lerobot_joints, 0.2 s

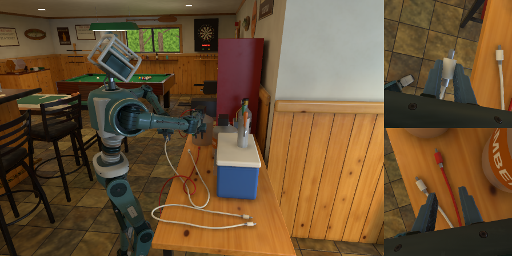R joints 75 8 -88 63 73 -59 9, 589 48 949, 27 31 -91, 74 -67 -1, 33. L joints 89 29 -117 117 61 -89 149, 397 167 935, 26 36 -90, 82 -58 0, 18. Torso joints 486. Base. Camera -208 -1269 1605, 46 81 -36, 87 -49 -1
{"right_j1.pos": 74.9, "right_j2.pos": 7.9, "right_j3.pos": -88.4, "right_j4.pos": 63.3, "right_j5.pos": 73.3, "right_j6.pos": -58.6, "right_j7.pos": 9.5, "right_grip.pos": 30, "left_j1.pos": 88.8, "left_j2.pos": 29.4, "left_j3.pos": -116.6, "left_j4.pos": 117.1, "left_j5.pos": 61.4, "left_j6.pos": -88.6, "left_j7.pos": 148.8, "left_grip.pos": 16, "t1.pos": 485.8, "forward.pos": 0.0, "left.pos": 0.0, "turn_left.pos": 0.0}

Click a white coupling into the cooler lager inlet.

{"right_j1.pos": 69.7, "right_j2.pos": 8.4, "right_j3.pos": -89.6, "right_j4.pos": 64.9, "right_j5.pos": 75.3, "right_j6.pos": -53.6, "right_j7.pos": -5.3, "right_grip.pos": 30, "left_j1.pos": 88.4, "left_j2.pos": 29.6, "left_j3.pos": -116.6, "left_j4.pos": 118.8, "left_j5.pos": 61.2, "left_j6.pos": -89.3, "left_j7.pos": 150.2, "left_grip.pos": 0, "t1.pos": 485.9, "forward.pos": 0.1, "left.pos": 0.0, "turn_left.pos": 0.0}
